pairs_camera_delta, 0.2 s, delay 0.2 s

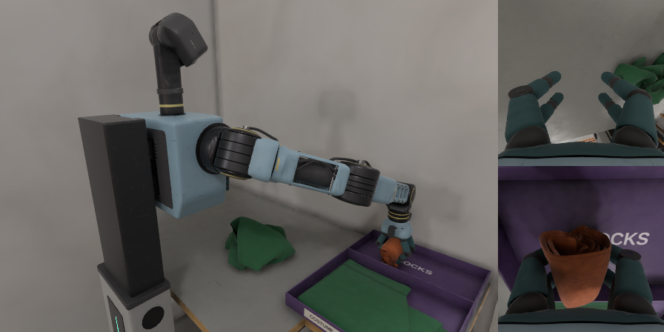R 475 291 935, 6 95 30, 66 19 -72, 23, tips 18 -20 131, 19 19 131, -19 19 131, -19 -19 131. L -134 100 1267, 21 97 9, 68 -8 -73, 56, tips 18 36 131, 19 -36 131, -19 -36 131, -19 36 131. Base. Camera 574, -3 -96 -27

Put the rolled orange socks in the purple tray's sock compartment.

R: position x=+0 y=+7 z=+2 grip=-1 thumb thumb_x=+0 thumb_y=+0 thumb_z=+0 index index_x=+0 index_y=-1 index_z=+0 middle middle_x=+0 middle_y=-1 middle_z=+0 ring ring_x=+0 ring_y=+0 ring_z=-1 | L: position x=+0 y=+0 z=+0 rotation rx=+0.0 ry=+0.0 rz=-0.1 grip=+1 thumb thumb_x=+0 thumb_y=+0 thumb_z=+0 index index_x=+0 index_y=+0 index_z=+0 middle middle_x=+0 middle_y=+0 middle_z=+0 | base forward=+0 left=+0 turn_left=+0.0
